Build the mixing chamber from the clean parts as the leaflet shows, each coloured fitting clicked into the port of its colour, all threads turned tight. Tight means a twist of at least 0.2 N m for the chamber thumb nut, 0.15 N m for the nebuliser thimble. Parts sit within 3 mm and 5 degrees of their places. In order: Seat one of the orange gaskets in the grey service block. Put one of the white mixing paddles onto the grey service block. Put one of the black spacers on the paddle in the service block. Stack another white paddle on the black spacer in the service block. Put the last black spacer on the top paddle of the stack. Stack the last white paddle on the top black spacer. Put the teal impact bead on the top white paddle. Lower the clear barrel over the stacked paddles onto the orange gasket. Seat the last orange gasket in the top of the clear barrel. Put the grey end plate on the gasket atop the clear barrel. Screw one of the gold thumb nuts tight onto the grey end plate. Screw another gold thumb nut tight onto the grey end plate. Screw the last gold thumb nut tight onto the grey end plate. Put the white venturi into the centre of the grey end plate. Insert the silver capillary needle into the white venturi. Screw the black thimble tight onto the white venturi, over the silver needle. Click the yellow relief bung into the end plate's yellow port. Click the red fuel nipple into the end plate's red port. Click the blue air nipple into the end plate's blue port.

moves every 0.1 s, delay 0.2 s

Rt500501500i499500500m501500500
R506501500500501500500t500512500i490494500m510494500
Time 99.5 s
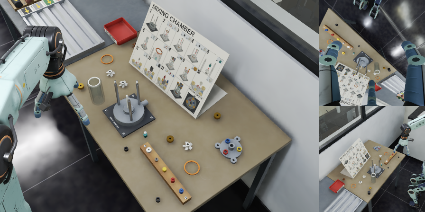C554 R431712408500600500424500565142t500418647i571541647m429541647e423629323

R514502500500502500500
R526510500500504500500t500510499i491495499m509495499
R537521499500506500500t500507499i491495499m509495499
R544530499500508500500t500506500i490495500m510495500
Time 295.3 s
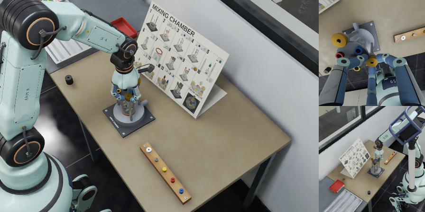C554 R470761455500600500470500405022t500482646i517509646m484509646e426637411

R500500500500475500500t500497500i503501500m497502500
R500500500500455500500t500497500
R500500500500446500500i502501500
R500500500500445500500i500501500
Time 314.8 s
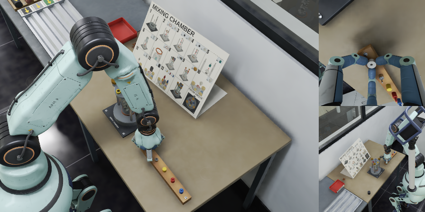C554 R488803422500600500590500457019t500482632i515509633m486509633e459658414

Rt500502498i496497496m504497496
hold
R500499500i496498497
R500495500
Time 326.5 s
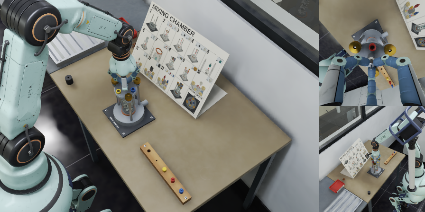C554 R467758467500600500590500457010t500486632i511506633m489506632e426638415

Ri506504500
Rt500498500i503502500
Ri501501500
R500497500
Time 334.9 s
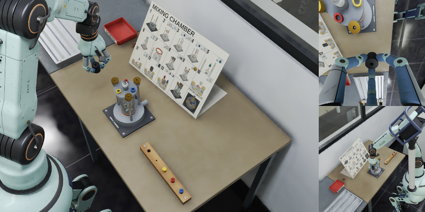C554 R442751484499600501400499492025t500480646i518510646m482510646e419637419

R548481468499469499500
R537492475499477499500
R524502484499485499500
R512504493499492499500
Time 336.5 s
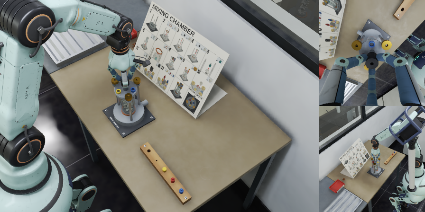C554 R467752467500600500422500437025t500479646i518510647m482510646e424636412

R500504500
hold
Ri491494496m509494496
Rt500507497i490494495m510493495
R500502500500504500500t500508497m511493495
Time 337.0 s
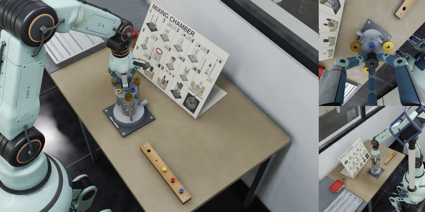C554 R467755467500600500422500437025t500480646i518510646m482511647e425637414

R501502500500524500500
R501502500500544500500
R500502500500554500500
R500501500500556500500
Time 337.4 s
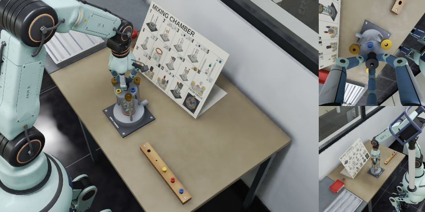C554 R467755467500600500410500457025t500480646i518510646m482511646e425637414

R500501500500556500500
R500502500500555500500
R500502500500555500500
R500501500500555501500
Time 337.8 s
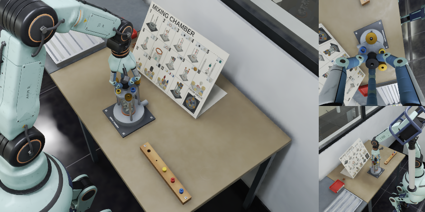C554 R467755467501600500408500539025t500480646i518510646m483511646e425637414

R500501500500555501500
R500502500500556500500
R500501500500555500500
R500501500500557500500
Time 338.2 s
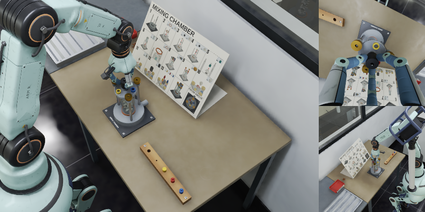C554 R467755467500600500466500594025t500480646i518510646m483510646e425637414

R501501500500556500500
R500501500500556500500
R500501500500556500500
R500501500500555500500
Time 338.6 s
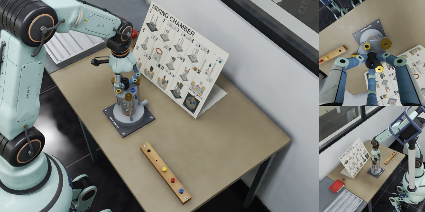C554 R467755467501600500548500588025t500480646i518510646m483510646e425637414

R500501500500555500500
R501501500500556500500i489495495m509493495
R501501500500556500500
R500501500500557500500
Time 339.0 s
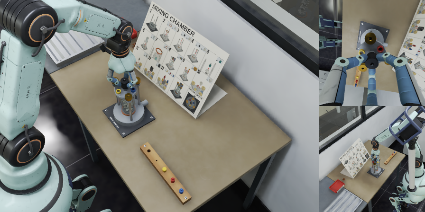C554 R467755467500600500597500524025t500480646i518510646m483510646e425637414

R500501500500556500500
R501501500500556500500
R501501500500555500500
R500501500500556500500
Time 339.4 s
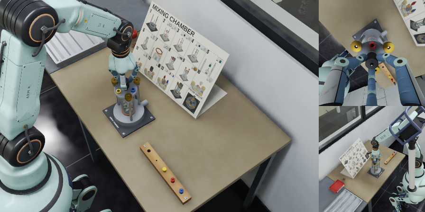C554 R467755467500600500583500444025t500480646i518510646m482510646e425637414

R500501500500556499500
R500501500500557499500i491494496m511494495
R500501500500556500500
R501501500499552500500t500506497i493495497m508495496
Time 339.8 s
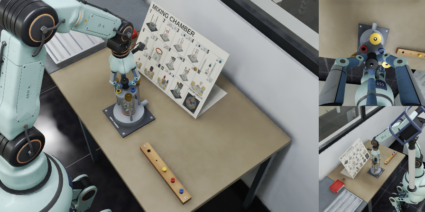C554 R467755467500600500514500401025t500480646i517510646m482510646e425637414

R501501500499530500500t500502499i497499499m503498499
R500501500500503500500t500499500i501501500m499500500
R500500500500475500500t500497500i503502500m497501500
R500500500500455500500t500496500i503502500m497502500
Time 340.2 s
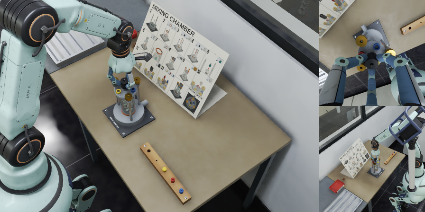C554 R467755467500600500459500409026t500479646i518511646m481510646e425637414

R500501500500447500500
R500500500500444500500
R500500500500445500500t500499500i501500500m499501500
R500500500500445501500i501500500
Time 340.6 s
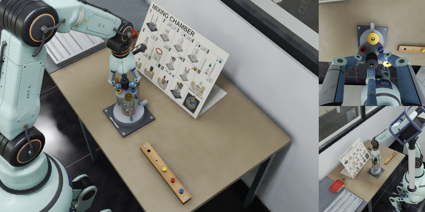C554 R467756467500600500524500403033t500475646i521513646m478512647e425637414

R500500500500445501500i501500500
R500500500500445500500t500499500i501500500
R500500499501445500500
R500500500501445500500
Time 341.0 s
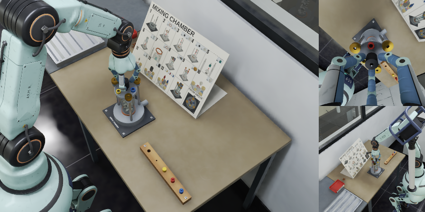C554 R467755467500600500588500453035t500475646i522513646m478513647e425637414

R500500500500444500500
R500500500500446500500
R500500500500445500500
R500500500500444500500
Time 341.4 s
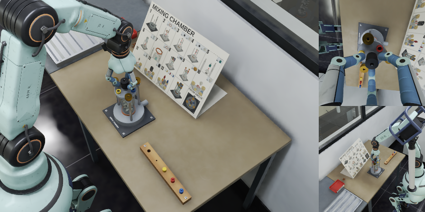C554 R467755467500600500594500534036t500474646i522513646m478513647e425637414

R500500500500445500500
R500500500500445500500
R500500500500445500500
R500500500500445500500
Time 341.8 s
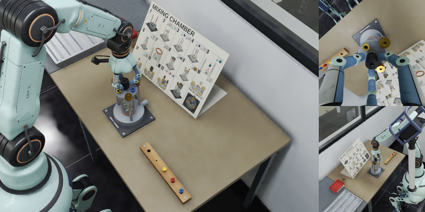C554 R467755467500600500538500593036t500474646i522513646m478513647e425637414

R500500500500445500500
R500500500500445500500
R500500500500444500500
R500500500500444500500
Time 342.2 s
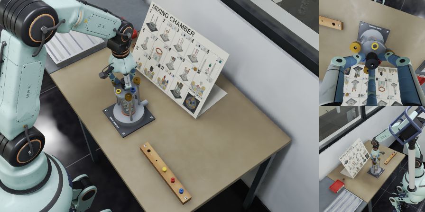C554 R467755467500600500457500590036t500474646i522513646m478513647e425637414

R500500500500445500500
R500500500500445500500
R500500500500445500500
R500500500500445500500
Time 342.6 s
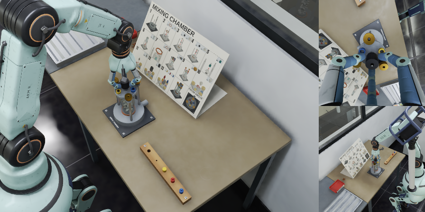C554 R467755467500600500404500528036t500474646i522513646m478513647e425637414

R500500500500444500500
R500500500500448500500t500504500i496498500m504498500
R500500500501472500500
R500500500501494500500t500504500i496498500m504498500
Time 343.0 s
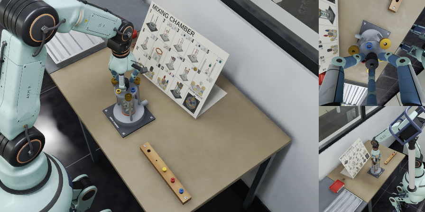C554 R467755467500600500415500448035t500474646i522513646m478513647e425637414

R500500500500502500500t500504500i496498500m505498500
Rt500504500i496498500m501500500
Rt500499500i499499499m502499499
Rt500503499i494497497m506496497
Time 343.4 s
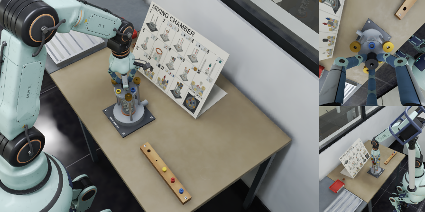C554 R467755467500600500423500436027t500479646i518511647m481511647e425637414

R500500500500504500500t500505498i492495496m509494496
R500500500500524500500m508495496
R500500500500544500500t500505498
R500500500500553500500i491496496m508495496
R501500500500555500500t500506497i490496496m509494496
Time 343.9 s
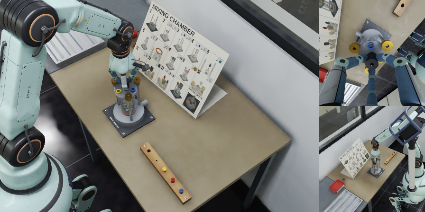C554 R467755467500600500414500450025t500479646i518510646m482510647e425637414

R501500500499554500500t500507497i489495495m510493495
R500499500499554500500
R500499500500555500500
R500500500500555500500
